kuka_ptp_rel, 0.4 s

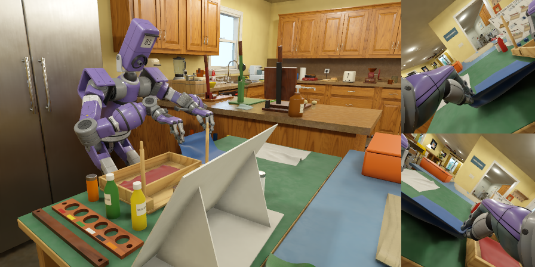R joints 85 39 -56 124 12 -86 63, 579 -103 92, 40 1 -92, 92 0 40, 0, tips 13 40 125, 25 49 125, 6 51 126, -11 43 56. L joints 86 40 -57 124 13 -85 64, 577 107 91, 40 0 -92, -92 0 -40, 0, tips 14 -40 126, 25 -48 125, 7 -49 126, -10 -42 56. Torso joints 321. Base. Camera 1344 -929 424, -60 76 -26, 78 62 1

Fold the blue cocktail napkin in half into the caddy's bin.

R: PTP_REL {A1 0.12, A2 0.11, A3 0.25, A4 -0.14, A5 0.19, A6 0.29, A7 -0.17}
L: PTP_REL {A1 0.11, A2 -0.11, A3 0.11, A4 -0.09, A5 -0.26, A6 0.14, A7 -0.07}
